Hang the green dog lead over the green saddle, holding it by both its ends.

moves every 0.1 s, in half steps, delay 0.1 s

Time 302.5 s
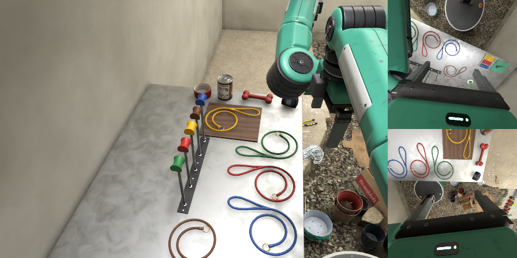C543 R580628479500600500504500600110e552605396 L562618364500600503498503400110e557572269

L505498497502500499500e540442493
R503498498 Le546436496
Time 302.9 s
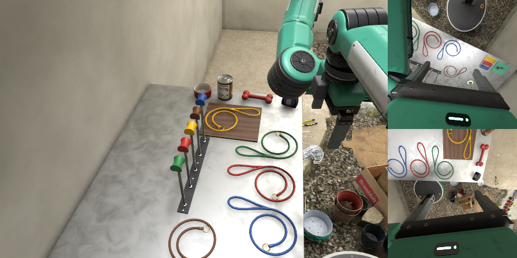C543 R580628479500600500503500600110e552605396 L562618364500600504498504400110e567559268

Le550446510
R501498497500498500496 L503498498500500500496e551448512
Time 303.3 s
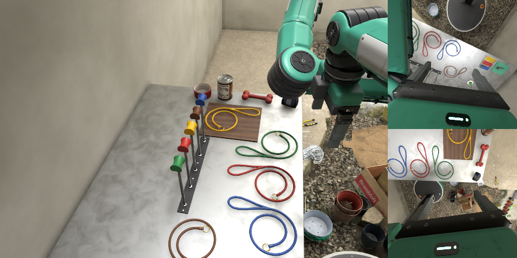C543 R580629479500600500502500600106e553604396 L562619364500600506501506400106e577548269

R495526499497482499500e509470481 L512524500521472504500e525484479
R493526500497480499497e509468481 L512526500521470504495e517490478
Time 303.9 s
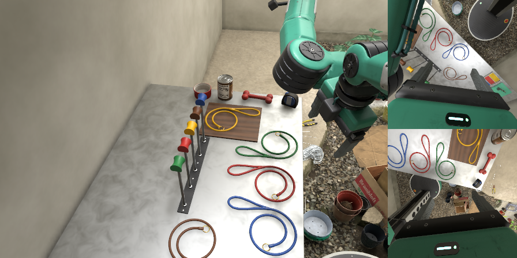C543 R577640479501600496477504597092e554599393 L565629365493595529537530412098e584544263

R491530501498480501500 L512526505523470496500
R491530501498478501497 L511528503523470496495
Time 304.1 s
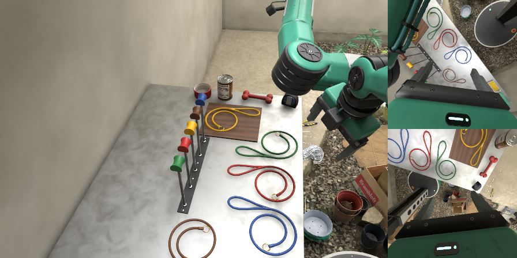C543 R576642480501600496472504596092e554600393 L566631366491593535545535418098e586543262

R493530500498478501500 L511528503524470493500
R494530501498478501497 L512528505523472491497e521484508
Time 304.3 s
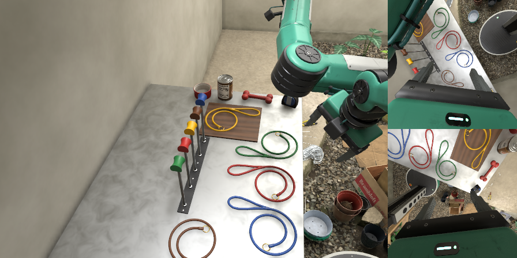C543 R574646480501600495464505593089e553601393 L567634366489590541554540426093e588541261

R491532501497478502500 L512530505524472490500
R491530501496478500496 L512530505524472490497
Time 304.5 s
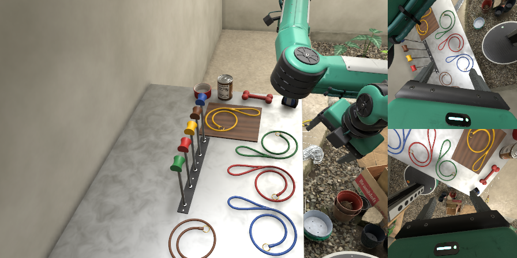C543 R573649480501600494456506590086e553603393 L568637367488587548563544436090e591539263

R491532501497478499500 L512530505523472489500
R491532501498478501497 L512530505524472486497
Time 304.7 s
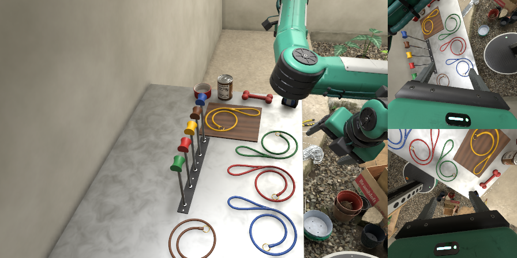C543 R572654480503600493448507585079e553604393 L569642368485582555573546450084e594536267

R491532501499476503500 L510530506524472486500
R491532501497476502496 L510532506523474484497
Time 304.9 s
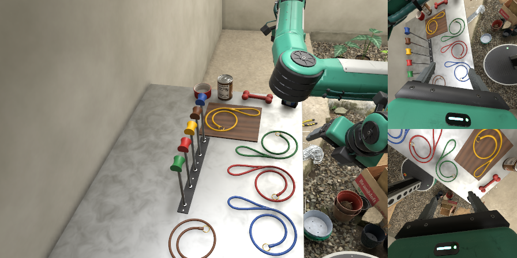C543 R571656481502600493442507581079e553606394 L569644368484579559579546459084e598534272

R491532501497476502500 L510532506523474484500
R491534501498476501496 L509532507524474481500
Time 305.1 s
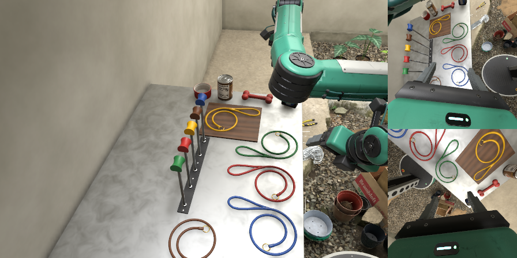C543 R570660481503600491435508576075e552607394 L570648369483575564585544471081e599533279

R490534499499476503500 L509532507524476481500
R490534499499476503497 L507534508523476480494
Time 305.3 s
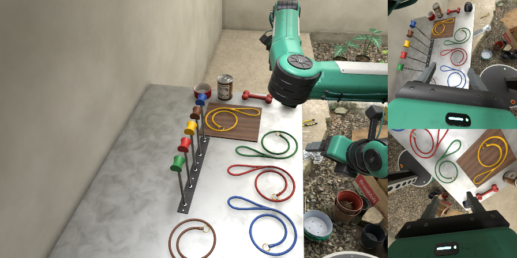C543 R569664481503600491428508569071e552609394 L571651370482570569590540483081e598534284

R490534499498474504500 L506536506522476478500
R488536500498472504496 L507534508521478476497
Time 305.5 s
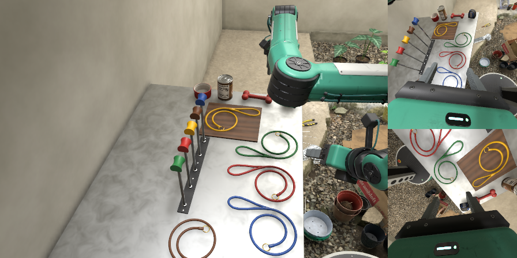C543 R567668481503599490422508562068e552611395 L571655371481566573594533494075e594536288

R487536498499472503500 L504536511519478477500
R488538495499470503496 L504538514520478474497
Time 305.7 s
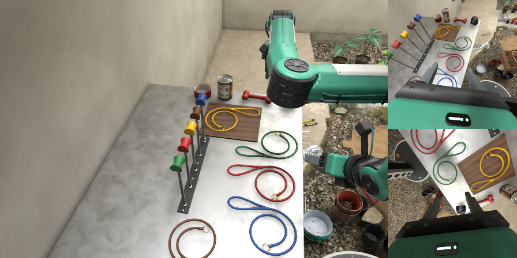C543 R566672481503599490416508554064e551612395 L571659372481562576597525504072e589540290

R486538492500468504500 L502540520519480473500
R487538489500468504496 L498540524518480471497
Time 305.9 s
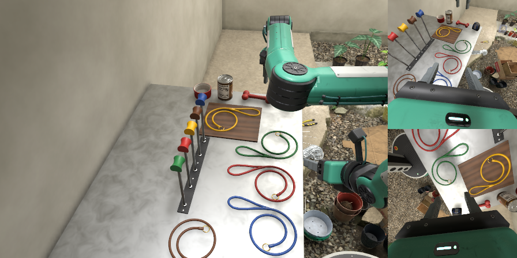C543 R564677481503599490410507543060e551614394 L571663374481559579598514513069e581546292

R485540486502466503500 L497542530516480472500
R486542485502466503496 L497542534516480472497
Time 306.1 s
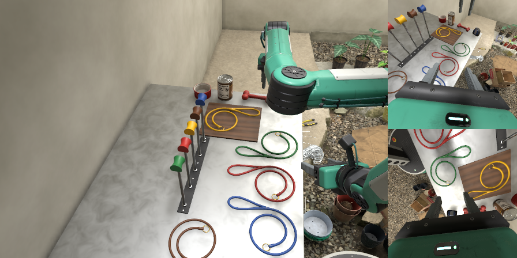C543 R562682479503600491404505529052e551617393 L571669379481556581597500523063e573553293

R485542483500464504500e501514486 L497542539516480472500
R485542483500464504496e501516486 L496544541517480469497
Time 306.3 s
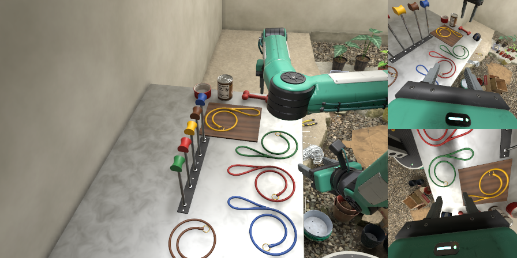C543 R560687478503600491401504516048e551619391 L570674383481553583595488530060e567561295

R483540480500464504500 L496544544517482469500
R482542478502464503496 L494544545515482470496
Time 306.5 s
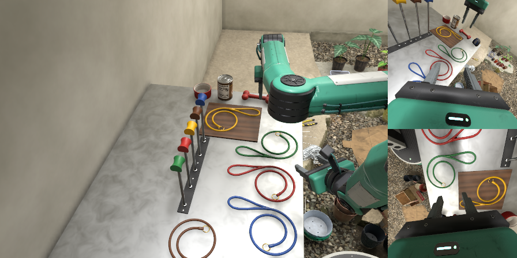C543 R559691476502600492400503506048e551621389 L570678387481551584592478533060e560570296

R481544476503462505500 L492544546515482470500e453592507
R484542477503462505496 L492544549517482469497e457594506
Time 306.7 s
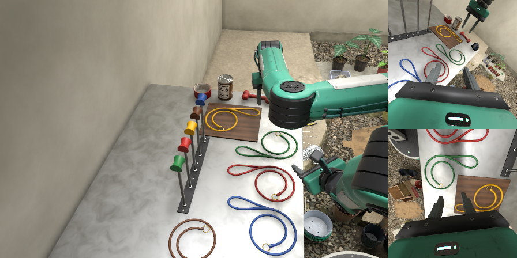C543 R556696474502600493400501492044e552624386 L569683392481548586586466538056e555579298

R486542476502462503500 L493544551516484468500
R483544475502462503496 L492546553516484468497
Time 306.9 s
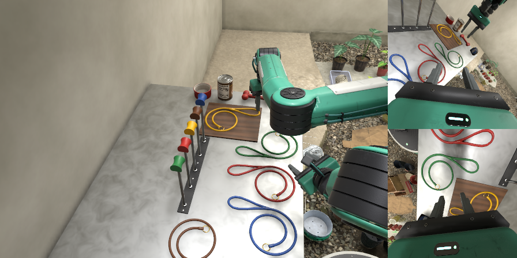C543 R555700472502600494403500478040e552626384 L568688398482545587579454541053e551590298

R482544473502462503500 L489546553514484469500
R482544473502462503496 L492546553514486469497
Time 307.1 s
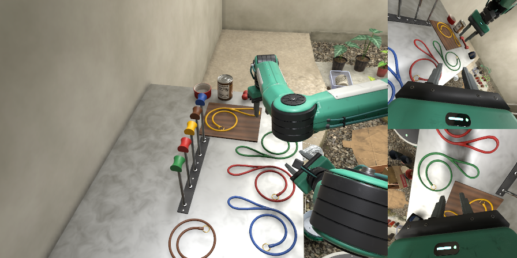C543 R553705469502600495407500464036e553630381 L566693404482543588570443542050e547601299

R482542473502462503500 L491544556514486469500e483602503
R483542471504462502497 L491546556514486469497e490606506
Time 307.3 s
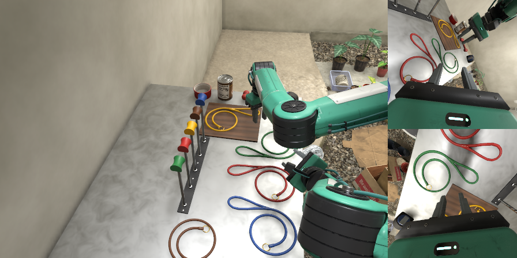C543 R550711466501600496414499448029e554633378 L565699412482540590558430543044e545612299

R481542472504460502500e508518482 L490546559514486469500e496606509
R483542471502462503496e510526478 L489544557514486469497e502604511
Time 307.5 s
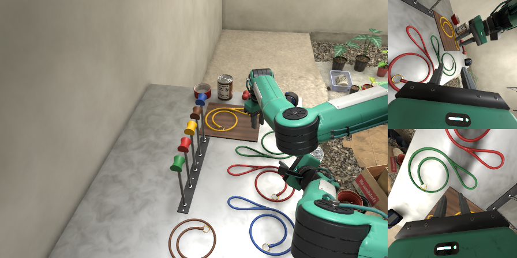C543 R548715464501600498421499439029e555634376 L564703417482538591550424542044e545623301

R484540472502464503500e508522479 L490544554512488470500
R486538476504466502500e504498486 L493538551512490472500
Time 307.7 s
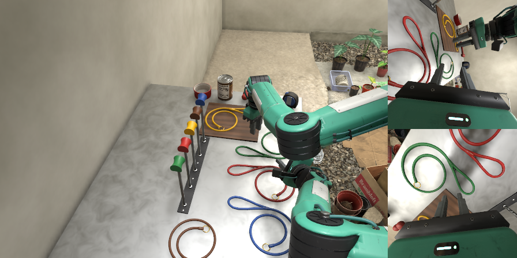C543 R547720461500600498430499429025e556637373 L563708423482536592538417540041e546633302

R488526479503474501500e498478497 L494528541508492479500
R493518483503482501500e498484501 L497520527506494487500
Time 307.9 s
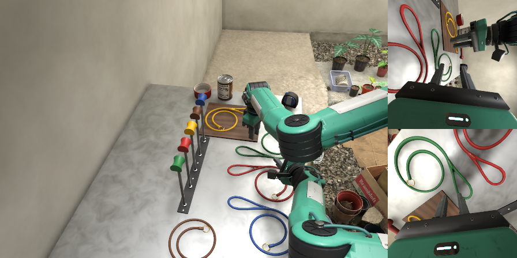C543 R545724459500600500439500421025e556635372 L562712429482534592528412538041e547641303

R497508490501490502500e499494503 L499508514503496494500
Re499498503 L501500502
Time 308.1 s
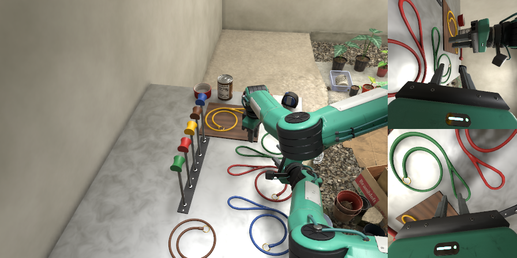C543 R544725458500600500441500419025e556634372 L561713430482534592526411538041e548644304

hold
hold
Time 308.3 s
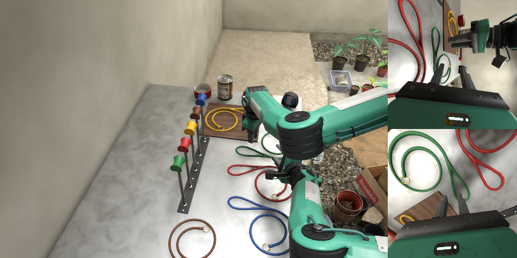C543 R544725458500600500441500419025e556634372 L562713430482534592526411538041e548644304

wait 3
R503496498 L503496498
hold
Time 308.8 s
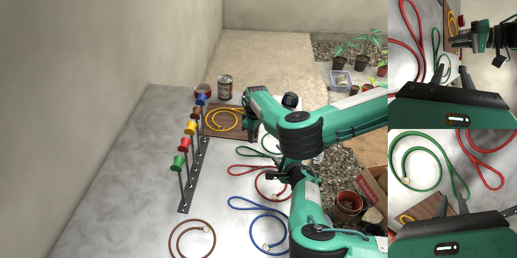C543 R544725458500600500441500419025e556634372 L562713430481534592526411538041e548644304

R502496496 L503496498
hold
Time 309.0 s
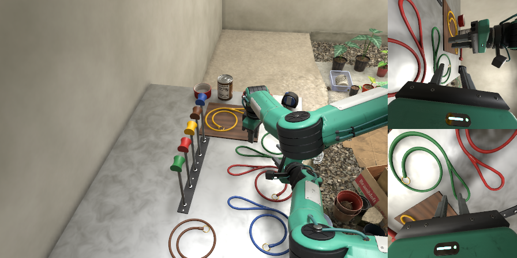C543 R545724458500600500441500419025e556633372 L562712430481534592526411538041e548644304

hold
R501510497500498500500e495490512
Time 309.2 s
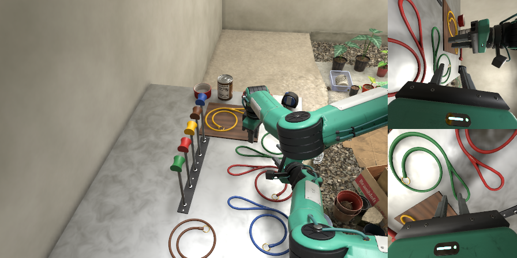C543 R545724458500600500441500419025e556633372 L562712430481534592526411538041e548644304

R499526498e492482521
R498536497500498500500e491488528
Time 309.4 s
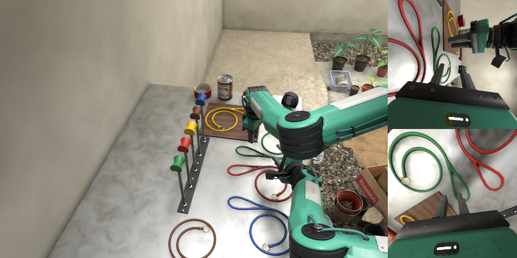C543 R544727458500600500442500419025e555631374 L562712430481534592526411538041e548644304

R498540497500498500500e492492526
R498536497e495502519
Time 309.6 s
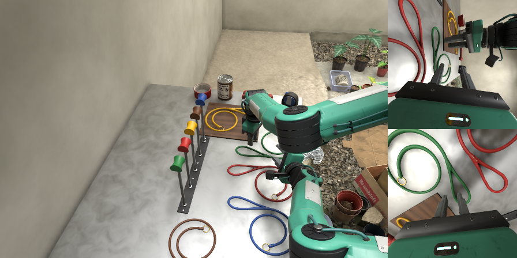C543 R544732457500600500442500418025e554630377 L562712430481534592526411538041e548644304

R501530497
R502524499
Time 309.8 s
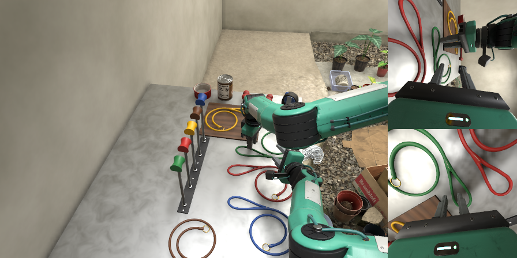C543 R544735457500600500442500418025e554631378 L562712430481534592526411538041e548643304

R503522498
R503510498
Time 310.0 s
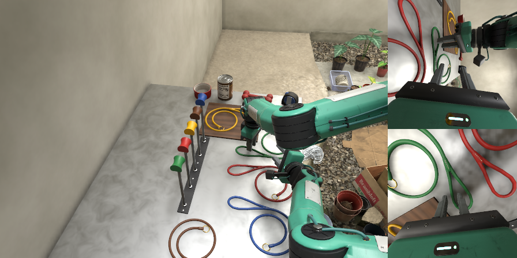C543 R544737457500600500442500418025e554633379 L562712430481534592526411538041e548644304

hold
R501498497
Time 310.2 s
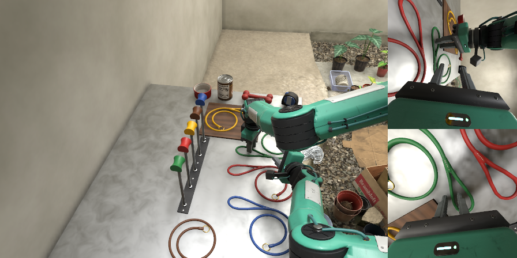C543 R544738457500600500442500418025e554634379 L562712430481534592526411538041e548644304

R501498497500500500475
hold
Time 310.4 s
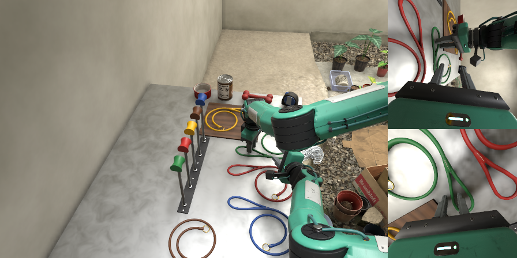C543 R544739457500600500442500418013e554634379 L562712430481534592526411538041e548644304

hold
hold
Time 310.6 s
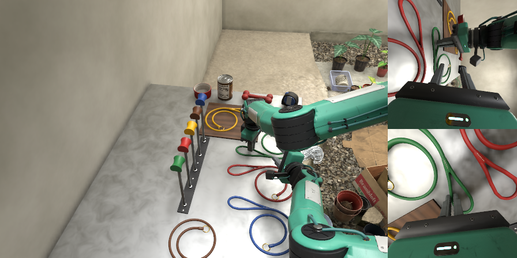C543 R544739457500600500442500418007e554634379 L562712430481534592526411538041e548644304

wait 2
R502496499
R502488496496500505500 L502500499502502499500
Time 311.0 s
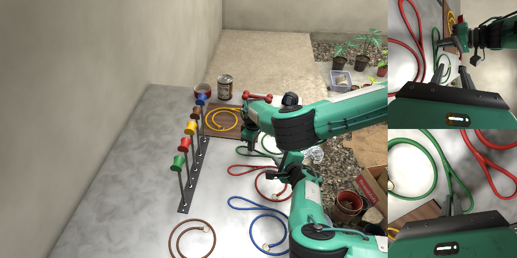C543 R544738457500600500442500418007e554634379 L562712430481534592526411538041e548644304

R502480492489500509500 L499504503
R501468490480500514500 L499506505500500500500
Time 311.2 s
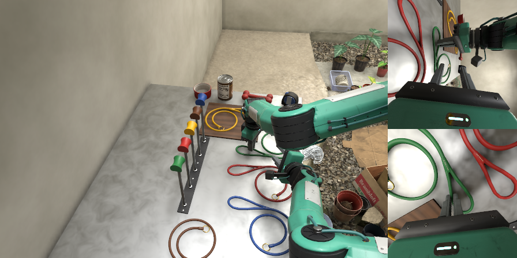C543 R544737457497600496442495418007e553632380 L561713430482533593526411537041e548645303

R503460489475500517500 L499508510
R502454487473502521500 L498510513
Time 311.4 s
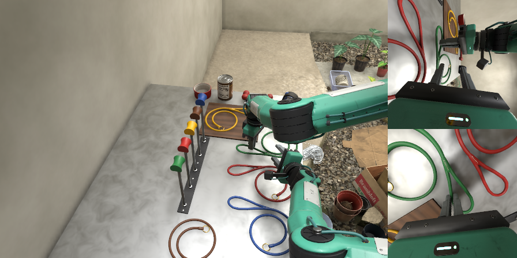C543 R544733456491599488443485419007e552628384 L561714432482534592526411537041e549646305

R505452485470502520500 L497512511
R503454485470500520500 L498510508
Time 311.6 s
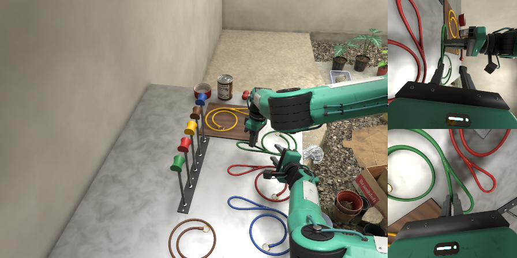C543 R544728454484596477444472422007e551623389 L561716433482534592526411537041e549648305

R502458487473500518500 L498508508
R501468490482500513500 L500504507500502500500
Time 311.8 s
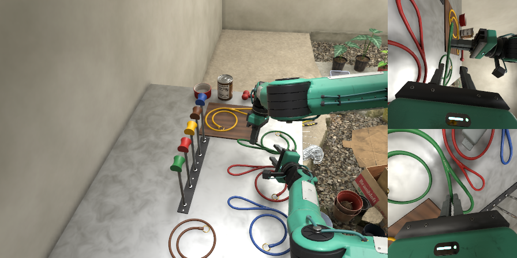C543 R544723453476591467447459426007e551620394 L560717435482534592526411537041e550649306

R502478492488500507500 L500502504
R503488494493500504500
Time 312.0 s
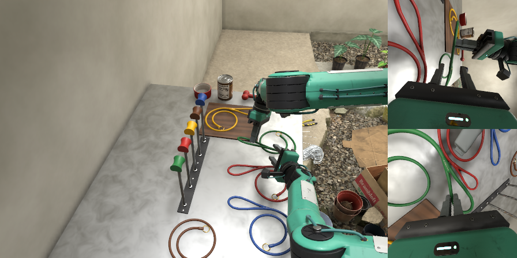C543 R544722453474590464448456427007e551618396 L560717435483534593526411537041e550650306

hold
hold
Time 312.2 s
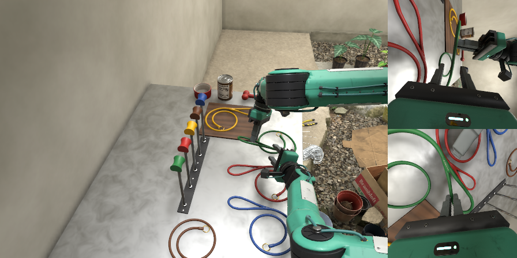C543 R544721452474589463448454428007e551618397 L560717435483534593526411537041e550650306

hold
L502504511
L498508524e513528514
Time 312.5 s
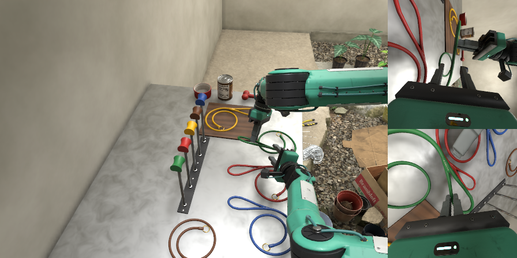C543 R544721452474589463448454428007e551618397 L560718436483534593526411537041e551650307

L496512533e518540515
R502496499 L495512531e519536517
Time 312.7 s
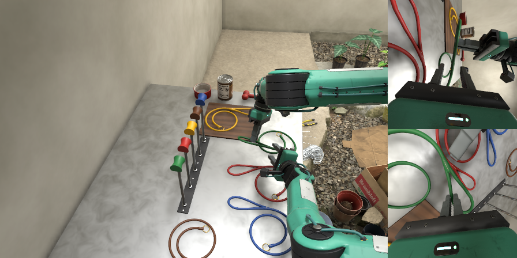C543 R544721452474589463448454428007e551618397 L559719439483534593526411537041e552654309

L497510527e517526520
L499508522
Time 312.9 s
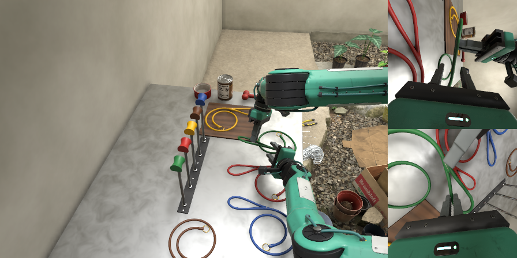C543 R544721452474589463448454428007e551617397 L559721443483534593526411537041e554657311

hold
L501498502
